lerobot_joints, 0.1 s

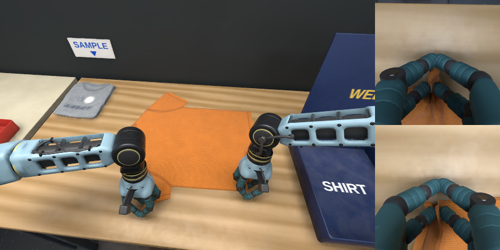R joints 103 37 -128 110 -74 64 151, 365 -150 822, -25 0 -97, -1 100 0, 0, tips 19 -2 131, 19 6 133, -19 9 131, -19 -8 130. L joints 59 53 -83 128 79 -91 -16, 286 154 825, -26 0 -97, -1 100 0, 0, tips 19 3 131, 19 -6 133, -19 -15 130, -19 1 130. Torso joints 670. Base. Head 6 49. Camera 131 8 1367, 65 7 -75, 10 -100 0
{"right_j1.pos": 103.5, "right_j2.pos": 36.6, "right_j3.pos": -128.2, "right_j4.pos": 109.8, "right_j5.pos": -74.2, "right_j6.pos": 64.4, "right_j7.pos": 151.5, "right_grip.pos": 0, "right_thumb_x.pos": 18.6, "right_thumb_y.pos": -2.3, "right_thumb_z.pos": 131.5, "right_index_x.pos": 18.6, "right_index_y.pos": 6.5, "right_index_z.pos": 133.1, "right_middle_x.pos": -18.6, "right_middle_y.pos": 8.6, "right_middle_z.pos": 131.0, "right_ring_x.pos": -18.6, "right_ring_y.pos": -7.9, "right_ring_z.pos": 130.3, "left_j1.pos": 59.4, "left_j2.pos": 53.1, "left_j3.pos": -82.9, "left_j4.pos": 127.8, "left_j5.pos": 79.1, "left_j6.pos": -91.3, "left_j7.pos": -15.7, "left_grip.pos": 0, "left_thumb_x.pos": 18.6, "left_thumb_y.pos": 2.5, "left_thumb_z.pos": 131.4, "left_index_x.pos": 18.6, "left_index_y.pos": -6.2, "left_index_z.pos": 133.2, "left_middle_x.pos": -18.6, "left_middle_y.pos": -15.3, "left_middle_z.pos": 129.9, "left_ring_x.pos": -18.6, "left_ring_y.pos": 1.2, "left_ring_z.pos": 129.9, "t1.pos": 669.9, "forward.pos": 0.0, "left.pos": 0.0, "turn_left.pos": 0.0, "pan.pos": 5.7, "tilt.pos": 48.7}

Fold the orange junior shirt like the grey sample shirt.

{"right_j1.pos": 104.4, "right_j2.pos": 37.1, "right_j3.pos": -127.5, "right_j4.pos": 109.9, "right_j5.pos": -72.8, "right_j6.pos": 66.0, "right_j7.pos": 150.8, "right_grip.pos": 0, "right_thumb_x.pos": 18.6, "right_thumb_y.pos": 27.8, "right_thumb_z.pos": 109.2, "right_index_x.pos": 18.6, "right_index_y.pos": -38.4, "right_index_z.pos": 94.1, "right_middle_x.pos": -18.6, "right_middle_y.pos": -31.0, "right_middle_z.pos": 99.3, "right_ring_x.pos": -18.6, "right_ring_y.pos": 30.7, "right_ring_z.pos": 99.4, "left_j1.pos": 61.3, "left_j2.pos": 53.2, "left_j3.pos": -81.0, "left_j4.pos": 128.9, "left_j5.pos": 81.8, "left_j6.pos": -93.3, "left_j7.pos": -15.0, "left_grip.pos": 0, "left_thumb_x.pos": 18.6, "left_thumb_y.pos": -27.3, "left_thumb_z.pos": 109.3, "left_index_x.pos": 18.6, "left_index_y.pos": 38.9, "left_index_z.pos": 93.2, "left_middle_x.pos": -18.6, "left_middle_y.pos": 23.3, "left_middle_z.pos": 104.1, "left_ring_x.pos": -18.6, "left_ring_y.pos": -34.5, "left_ring_z.pos": 98.1, "t1.pos": 670.0, "forward.pos": -0.1, "left.pos": -0.1, "turn_left.pos": 0.0, "pan.pos": 5.8, "tilt.pos": 48.7}
